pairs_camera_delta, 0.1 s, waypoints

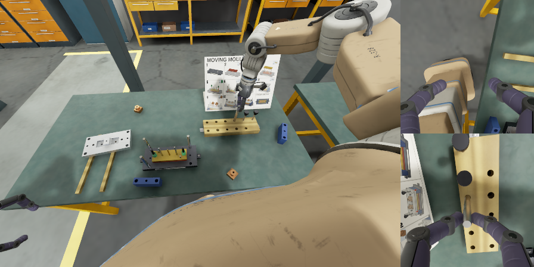R 195 -133 683, 0 55 83, -6 83 -55, 8, tips 0 -13 145, 0 12 146. L -493 253 385, 0 56 83, -25 -80 54, 58, tips 0 38 145, 0 -37 146. Base. Head -24 56. Camera 633, 0 -56 -83

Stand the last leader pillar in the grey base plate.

R: position x=-3 y=-11 z=-21 rotation rx=-0.1 ry=-0.3 rz=+0.3 grip=-8 thumb thumb_x=+0 thumb_y=+11 thumb_z=-5 index index_x=+0 index_y=-17 index_z=-8 | L: position x=+0 y=+0 z=+0 rotation rx=+0.0 ry=-0.1 rz=+0.1 grip=-1 thumb thumb_x=+0 thumb_y=-1 thumb_z=+0 index index_x=+0 index_y=+0 index_z=+0 | base forward=+0 left=+0 turn_left=-0.1
